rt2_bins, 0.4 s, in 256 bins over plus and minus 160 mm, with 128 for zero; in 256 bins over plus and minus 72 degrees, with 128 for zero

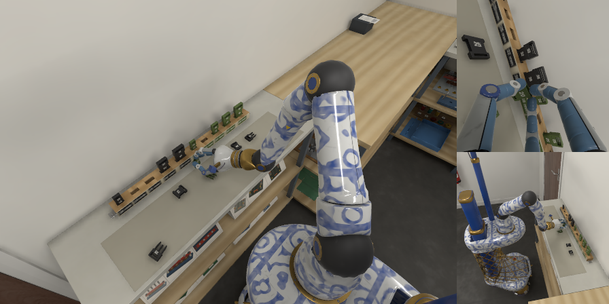R 576 -36 91, 86 39 -32, 50 -69 52, 18, tips 0 -22 147, 2 1 143, -25 12 148. Base. Camera 101 283 793, 45 -45 -77, -73 -69 -2

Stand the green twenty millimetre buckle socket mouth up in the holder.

0 166 60 127 138 125 91 249 128 128 128 128 128 128 128 128 128 128 128 128
